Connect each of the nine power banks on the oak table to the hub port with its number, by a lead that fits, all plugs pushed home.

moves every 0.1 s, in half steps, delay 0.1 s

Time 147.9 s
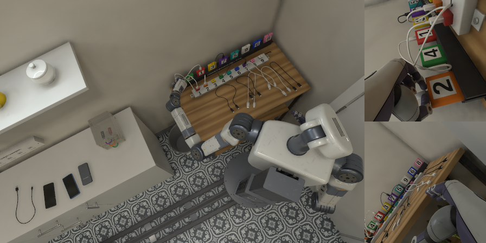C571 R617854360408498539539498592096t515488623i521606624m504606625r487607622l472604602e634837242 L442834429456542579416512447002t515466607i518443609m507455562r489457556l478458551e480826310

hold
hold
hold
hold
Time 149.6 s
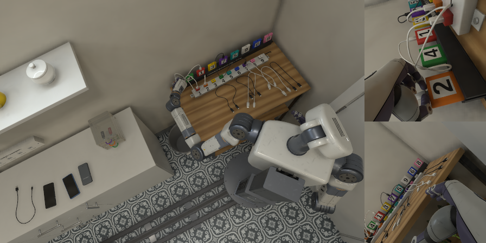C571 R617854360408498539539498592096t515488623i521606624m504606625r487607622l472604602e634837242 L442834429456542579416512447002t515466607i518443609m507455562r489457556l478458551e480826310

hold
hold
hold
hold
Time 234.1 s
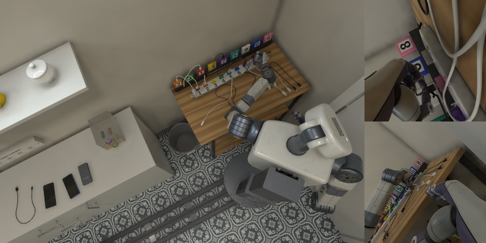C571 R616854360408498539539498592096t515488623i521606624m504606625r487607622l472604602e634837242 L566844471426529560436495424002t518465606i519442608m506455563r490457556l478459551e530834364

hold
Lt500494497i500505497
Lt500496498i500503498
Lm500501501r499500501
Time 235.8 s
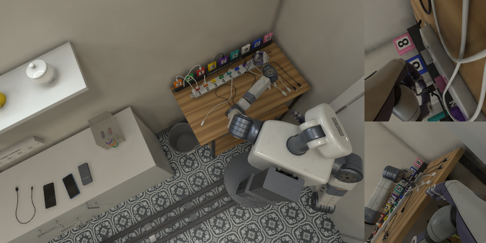C571 R616854360408498539539499592096t515488623i521606624m504606625r487607622l472604602e634837242 L566844470422531555441494420002t517465606i518441608m506456565r489457557l478459552e531833367

Lt501496498i501505498
Lt501495498i501506498m500500499
Lt501494497i501507497r500500499l500500499
Lt502493497m500499499
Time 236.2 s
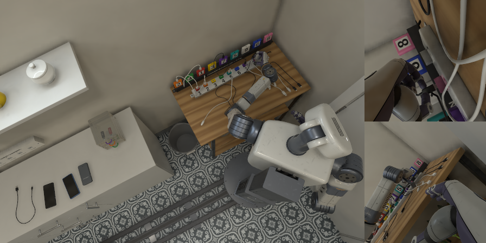C571 R616854360408498539539498592096t515488623i521606624m504606625r487607622l472604602e634837242 L566844470423531555441494420002t517465606i518441608m506456565r489457557l478459552e530832368

Lt502489494i502510494
L500504497t502488494i502511494
L502506496i502512493m500500499
L502506496
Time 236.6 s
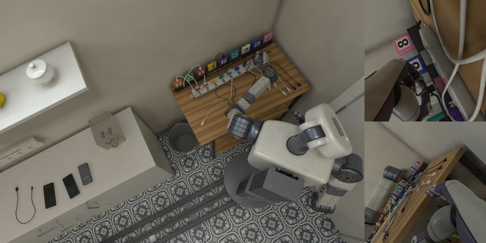C571 R616854360408498539539498592096t515488623i521606624m504606625r487607622l472604602e634837242 L566844470423531555441495420002t517465606i518442608m506455563r490457557l478459551e530832368

L502506496r500499499
hold
hold
hold
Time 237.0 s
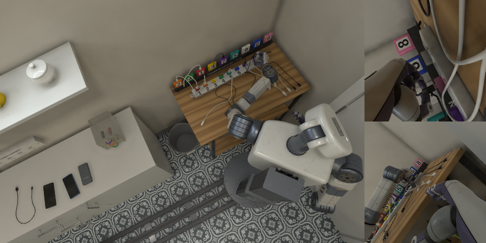C571 R616854360408498539539498592096t515488623i521606624m504606625r487607622l472604602e634837242 L566844470423531555441495420001t517465606i518442608m506455563r490457556l478459551e531832367

L502510496t502485491i503515491
L501514494
L502518493
L501518492t503485491i503516490
L502518493
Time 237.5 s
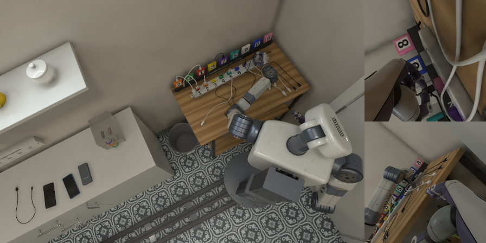C571 R616854360408498539539498592096t515488623i521606624m504606625r487607622l472604602e634837242 L566845469423531555441495420001t516464606i519441609m506455563r490457556l478459551e531833367

L501516494
hold
hold
hold
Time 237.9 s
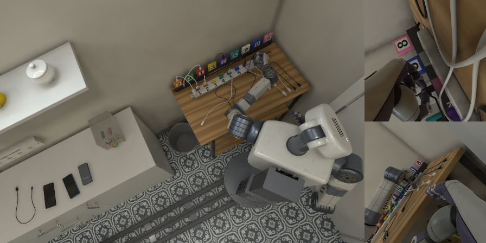C571 R616854360408498539539498592096t515488623i521606624m504606625r487607622l472604602e634837242 L567846469423531555441495420001t516464606i518441608m506455563r490457556l478459551e531833367

hold
hold
hold
hold
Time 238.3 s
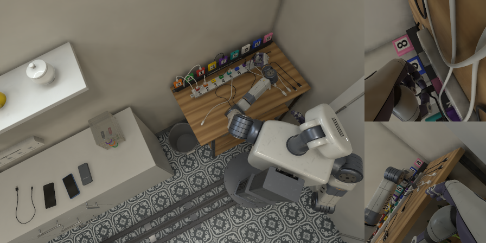C571 R616854360408498539539498592096t515488623i521606624m504606625r487607622l472604602e634837242 L567846469423531555441495420001t516464606i518441608m506455563r490457556l478459551e531833367

L501514494
L501516494t504484490i504517489
L501518494t504483490
L501520494
hold
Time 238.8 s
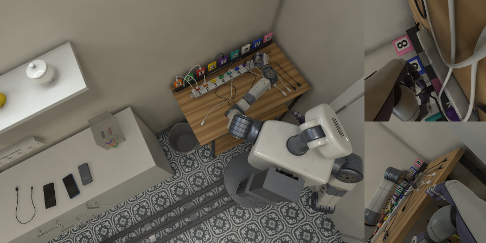C571 R616854360408498539539498592096t515488623i521606624m504606625r487607622l472604602e634837242 L567846469423530555441495420001t516464606i518441609m506455563r490457556l478459551e531833366

hold
L499514496
L500508497t504489493i503513492m500501503r500501502l500501501
L499504498t503499498i501503497m500501506r500501503l501501503
L499500498t501506501i499495499m500502508r500503508l501502507
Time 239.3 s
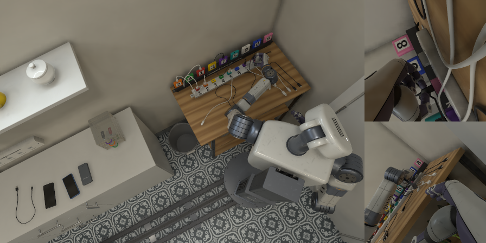C571 R616854360408498539539498592096t515488623i521606624m504606625r487607622l472604602e634837242 L567846469423531555441495420001t516464606i518441609m506455563r490457556l478459551e531833366

Lt500507502i498494499m500501508r500502507l501501505
L503498497497502500500t500507501i498494500m500500506
L514486489489506496500t500503499i499497500r500500502l500500502
L526476479478512492500r500500502
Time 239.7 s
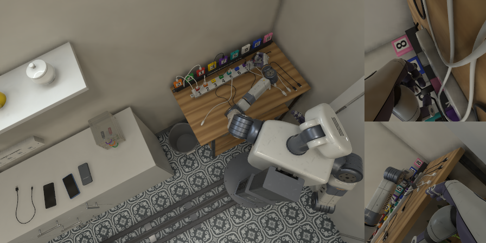C571 R616854360408498539539499592096t515488623i521606624m504606625r487607622l472604602e634837242 L567846469423531555440494420009t517470608i518436608m506457573r490460564l479461557e530833366

L537468467467522485500i500501500l500500502
L538466458462536479500
L519472448459552474500
L496482441457564473500
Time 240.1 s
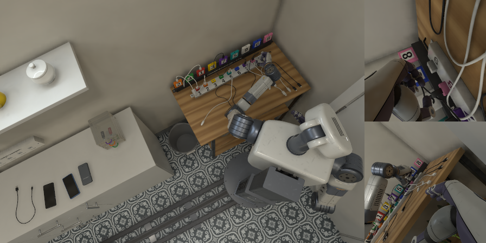C571 R617854360408498539539499592096t515488623i521606624m504606625r487607622l472604602e634837242 L574841463435549558429486432010t517471606i517435608m506457574r490460566l478461559e530833366

L479490437456572474500e394492494
L471496436457572476500e395480498
L470498434454568481500e407470509
L470500434449562488500e427464521
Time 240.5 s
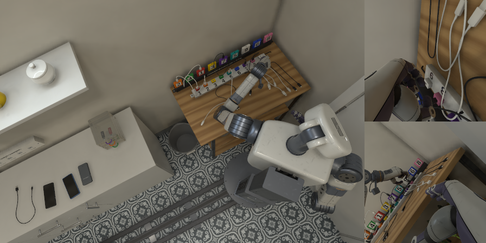C571 R616854360408498539539498592096t515488623i521606624m504606625r487607622l472604602e634837242 L573840451473574561404486475010t517471606i517435608m507457574r490460566l478461559e511832365

L471500433445548496500
L473502435440532502500
L474504436435514509500
L475504438433498513500
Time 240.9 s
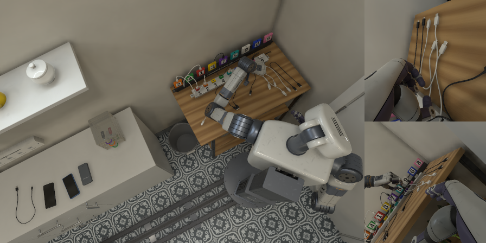C571 R616854360408498539539498592096t515488623i521606624m504606625r487607622l472604602e634837242 L568840437494593537402489514010t517471606i518435608m507457574r490460566l478461559e501826369

L479512442433490513500e492472532
L480522450431486510500e482468528
L481540464436488503500e479472522
L485556476441496497500e494484515
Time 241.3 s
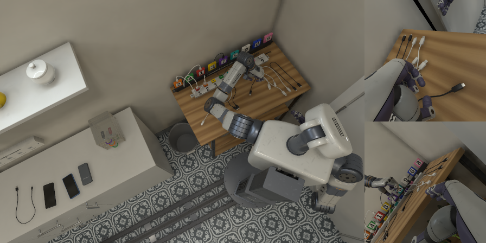C571 R616854360408498539539499592096t515488623i521606624m504606625r487607622l472604602e634837242 L564842423487599493402488516010t517471606i518435608m507457574r490460566l478461559e500821375

L493562488452504492500e505488516
L495558497464508491500e517494517
L498538501481508492500
L500518500492504496500
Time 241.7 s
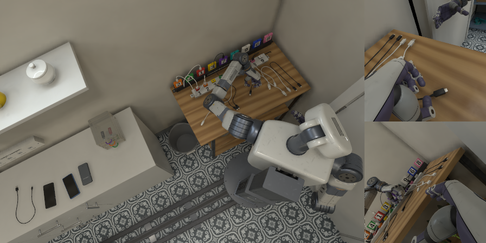C571 R616854360408498539539499592096t515488623i521606624m504606625r487607622l472604602e634837242 L562853419490591460402498519010t517471606i518435608m507457574r490460566l478461559e500818378

hold
hold
hold
L496512480
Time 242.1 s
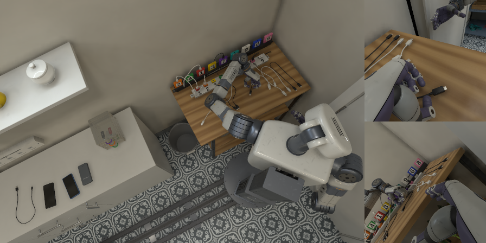C571 R616854360408498539539498592096t515488623i521606624m504606625r487607622l472604602e634837242 L562855419491590457402500521010t517471606i518435608m507457574r490460566l478461559e502818379

L494522464
L495532465
L496532483500498500500
L501524494
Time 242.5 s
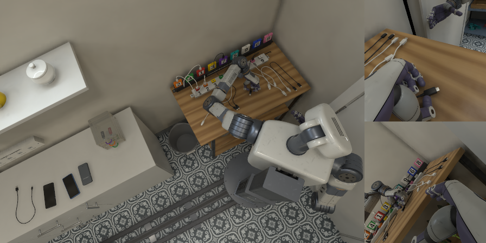C571 R616854360408498539539498592096t515488623i521606624m504606625r487607622l472604602e634837242 L561859414491590457402500521010t517471606i518435608m507457574r490460566l478461559e499820375

hold
Lt500500501
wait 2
Lt499495501i500504501
hold
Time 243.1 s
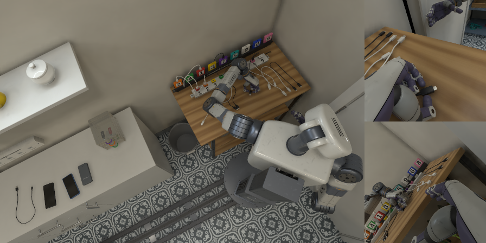C571 R616854360408498539539498592096t515488623i521606624m504606625r487607622l472604602e634837242 L561861413491590457402500520009t518471606i518436607m507457574r490460566l478461559e499821374

L499508498
Li500505500
Lt499498500
Lt499502500i500505500
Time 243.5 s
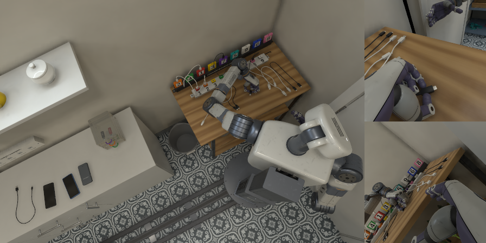C571 R616854360408498539539498592096t515488623i521606624m504606625r487607622l472604602e634837242 L561861413491590457402500520003t518467606i518441608m507457574r490460566l478461559e499821374

Lt499500499i500501499
Lt500497498i501503498m500500498r500500498l501500498
Lt500493497i501505497m500500497r500500497
Lm500500497l501500497
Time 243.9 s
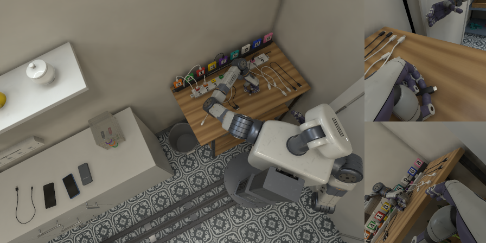C571 R616854360408498539539498592096t515488623i521606624m504606625r487607622l472604602e634837242 L561861413491590457402500520003t518467605i519442607m507456573r490460565l479461558e499821374

Lt500493498i501507498m500500497r500500497
Lm500500497r500500497l501500498
L498494501m500500497l501500498
L500472503501500502500i501507497m500500497r500500497l500500498
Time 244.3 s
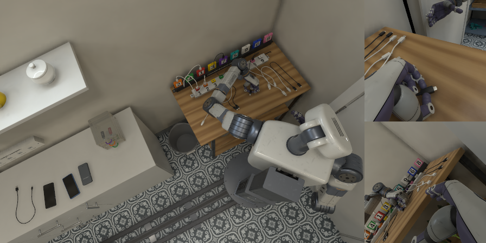C571 R616854360408498539539498592096t515488623i521606624m504606625r487607622l472604602e634837242 L561861413491590457402500520002t518466606i519442607m507456569r490460562l479461556e499821374

L505446516513496503500
L513424535528488506500t500495498i501506497m500500497r500499497l500500498
L524420558543484509500t500497499i501504499m500500497l500499498
L534430576549482509500i501504498m500499498
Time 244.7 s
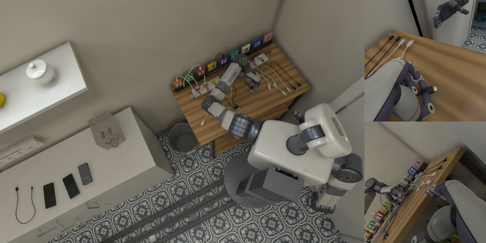C571 R616854360408498539539498592096t515488623i521606624m504606625r487607622l472604602e634837242 L563850418491594468401495515002t518466606i518442608m507456566r490459559l479460553e497819376

L542444590552480509500r500499499l500499499
L547456599552478509500l500499500
L549460602553480511500t500496498r500499500
L551460603553480511500t501495498i501505497r500499499l500499500
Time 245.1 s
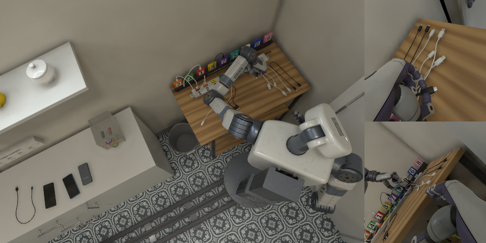C571 R616854360408498539539499592096t515488623i521606624m504606625r487607622l472604602e634837242 L571840437486599500401486498002t518466606i519442608m507455564r490458557l478459552e500814383

L551462603553480511500t501494497i501506496m500500499l500499499
L551464603554480510500t501493497i501507496
L552464605554480510500r499499499
L553464604553480511500t500492497i501508496
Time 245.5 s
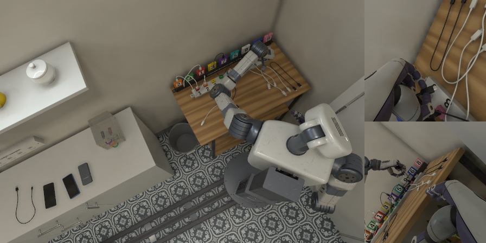C571 R616854360408498539539499592096t515488623i521606624m504606625r487607622l472604602e634837242 L580832459477592532404483479002t518466606i518443608m507455564r490458557l478458551e510810390

L551466603553480511500m500499499
L552468605554480510500
L549470604554480510500
L548474606556480511500
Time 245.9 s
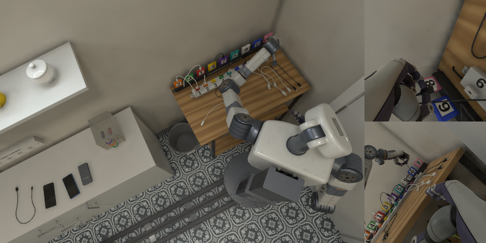C571 R616854360408498539539499592096t515488623i521606624m504606625r487607622l472604602e634837242 L590824480465574557409487460002t518465606i518442608m507455563r489457556l478458551e522807395

L537490602554480513500
L518514591550480511500
L500532572544484510500
L489540553535488508500
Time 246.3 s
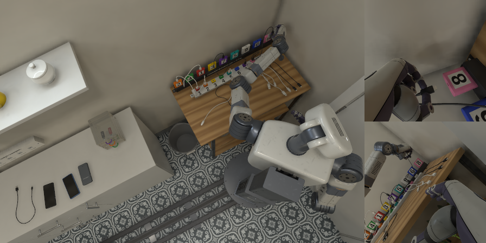C571 R617854360408498539539499592096t515488623i521606624m504606625r487607622l472604602e634837242 L595822500451548573417497445002t518465606i518442608m507455563r489457556l478458551e538804397

L488534533525492505500
L491520515
Lt501496498i501506496
Lt501498499i501504497
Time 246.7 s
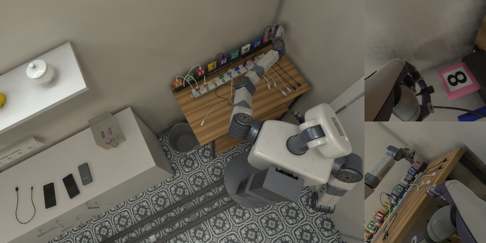C571 R616854360408498539539499592096t515488623i521606624m504606625r487607622l472604602e634837242 L594826506446536576419503441002t518465606i518442608m507455563r489457556l478458551e544804395

Lm500501501r500500501l501501500
Lt500497499i501504498m500501502l501501501
Lr500501501
L500504500500504503500
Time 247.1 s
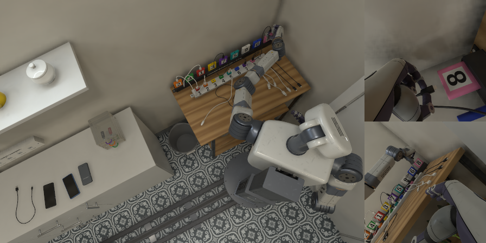C571 R616854360408498539539499592096t515488623i521606624m504606625r487607622l472604602e634837242 L593826506446536576419503441003t519466606i519442608m507455564r490457557l478459552e544804395

L500508503501508504500
L500512503499512506500
L500514503499514506500
L500510503500512503500
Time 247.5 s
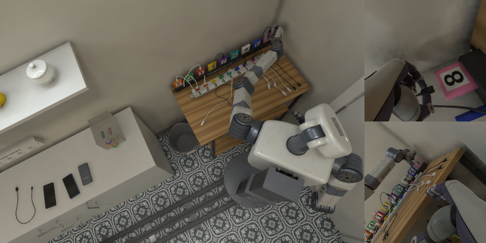C571 R616854360408498539539499592096t515488623i521606624m504606625r487607622l472604602e634837242 L593828506449534579416501446003t518466606i519442608m507455564r490458558l478459552e542805395

hold
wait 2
L502500499
L503502497
hold
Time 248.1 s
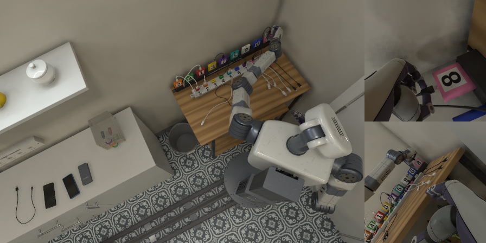C571 R616854360408498539539499592096t515488623i521606624m504606625r487607622l472604602e634837242 L593829507452534581414500449003t518466606i519442608m507455564r490458558l478459552e540805395

hold
hold
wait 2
L500502500
L500504500
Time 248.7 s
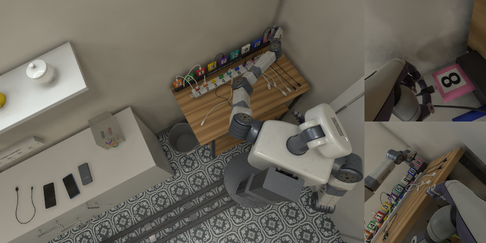C571 R616854360408498539539499592096t515488623i521606624m504606625r487607622l472604602e634837242 L594829507452534581414500449003t518466606i519442608m507455564r490458558l478459552e540805395

L500508500
L498508501
hold
Lt501496499
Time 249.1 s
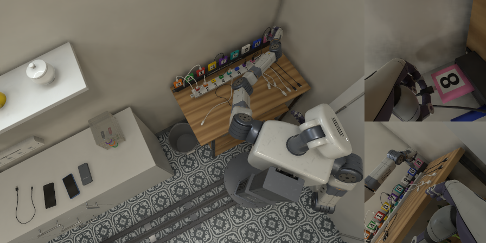C571 R616854360408498539539498592096t515488623i521606624m504606625r487607622l472604602e634837242 L594830506452534581414500449002t518466606i519442608m507455564r490458558l478459552e541805395

L500504500t502495498i501506497r500499499
Lt502494498i501506496m500500499l500500499
Li501507496
Lt501493498r500500499l500499499
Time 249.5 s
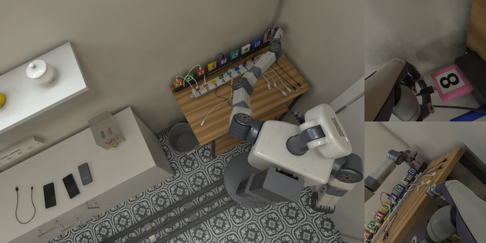C571 R616854360408498539539498592096t515488623i521606624m504606625r487607622l472604602e634837242 L594830506452534581414500449002t518466606i519443608m507455564r490457557l478459552e541805395

L498504501t502491497i502509495
Lt502487494i503513492
hold
Lt502486493i503514491m500499499
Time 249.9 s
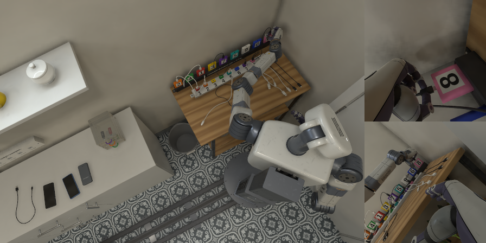C571 R616854360408498539539498592096t515488623i521606624m504606625r487607622l472604602e634837242 L594830506452534581414500449002t518465606i518443608m507456564r490457556l478458551e541805395

L499506498
hold
L498508501
hold
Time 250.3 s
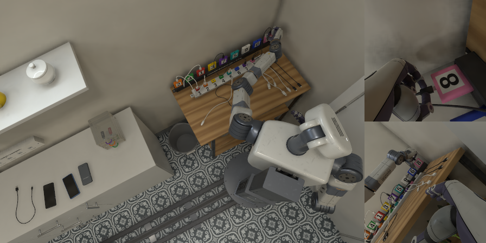C571 R616854360408498539539498592096t515488623i521606624m504606625r487607622l472604602e634837242 L594830506452534581414500449002t518465606i519442608m507455563r490457556l478458551e541806395

L498508501
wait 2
Lt503486493i503516490
Lt503485492i503517489
L497512500t503484492
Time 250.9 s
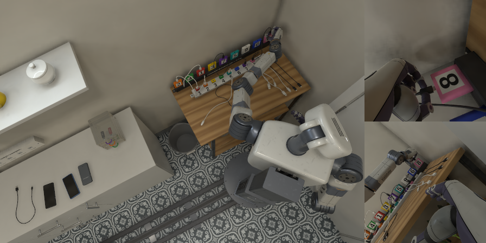C571 R616854360408498539539498592096t515488623i521606624m504606625r487607622l472604602e634837242 L594830506452534581414500449002t518465606i519442608m507455563r490457556l478458551e541805395

L497514500
L496518501
L496520501
L496522501
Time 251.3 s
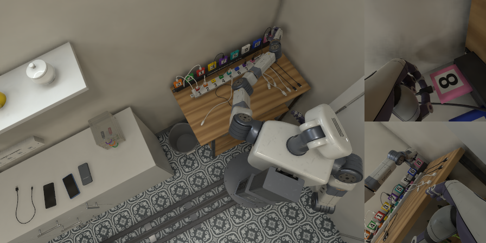C571 R616854360408498539539498592096t515488623i521606624m504606625r487607622l472604602e634837242 L594830506453533581414501449001t517464606i519442608m507455563r490457556l478458551e541806395

L496524498
L494528499
L494528499
Lt506485492i503517487
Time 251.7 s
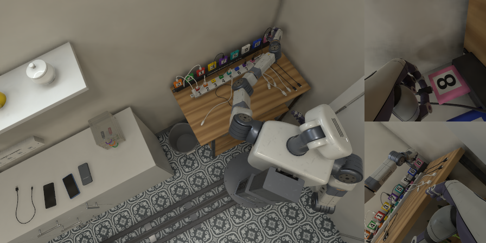C571 R616854360408498539539498592096t515488623i521606624m504606625r487607622l472604602e634837242 L594831506453533582414501450001t515464606i519442608m507455563r490457556l478458551e541806395

hold
Lt507485493i503517488
hold
L496520501
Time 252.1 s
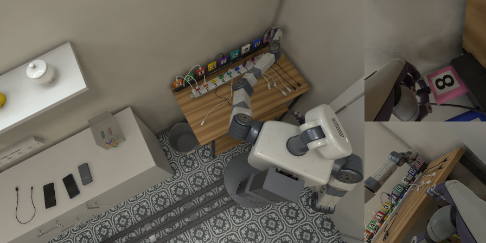C571 R616854360408498539539498592096t515488623i521606624m504606625r487607622l472604602e634837242 L594832506453533582414501450001t516464606i519442608m507455563r490457556l478458551e541806394

Lt505488494i503514491
L497512500t502495498i501506497
L498506501t500501500i500499500
L498502501t500503500i500497500
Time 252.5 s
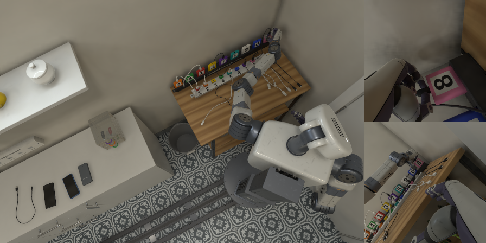C571 R616854360408498539539498592096t515488623i521606624m504606625r487607622l472604602e634837242 L594832506453534581414501449001t517465606i518442608m507455563r490457556l478458551e541806394

L500494500t500505502i500495500
L500482500494502499500t500506500i499494499m500501505r500501504l500500502
L500474500488508494500t500504500m500501506l501502505
L498470501485510491500t500501499i499498499m500500506r500503504l501503505
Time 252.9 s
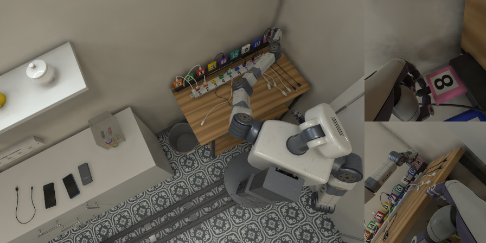C571 R616854360408498539539499592096t515488623i521606624m504606625r487607622l472604602e634837242 L594832506453535581414500450008t517469607i518437608m507455563r490458557l478458551e540806395

L498472501484510490500m500500506r500501505l501502505
L500480503489506493500i500501500m500501505r500501505l500500503
Lm500501504r500500504l500500503
hold
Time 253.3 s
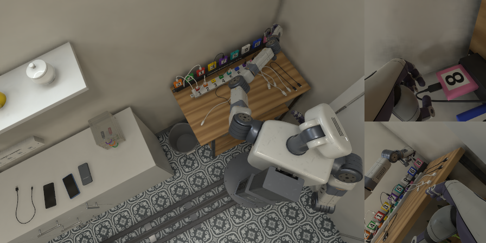C571 R616854360408498539539499592096t515488623i521606624m504606625r487607622l472604602e634837242 L594827506460545580411500455010t517470606i518435607m507456572r490460563l479461557e536803397

Lr500500501
Lm500500501r500500501
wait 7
L500498497498502501500
L509486482490504500500
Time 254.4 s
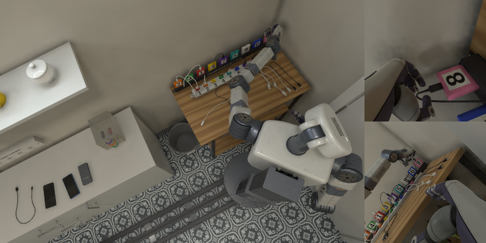C571 R616854360408498539539499592096t515488623i521606624m504606625r487607622l472604602e634837242 L594827506460545580411500455009t517470606i518436608m507457574r490460566l478461559e536803397

L515472462480508501500
L512462433468508502500
L498466412460502504500
L469478399454490507500
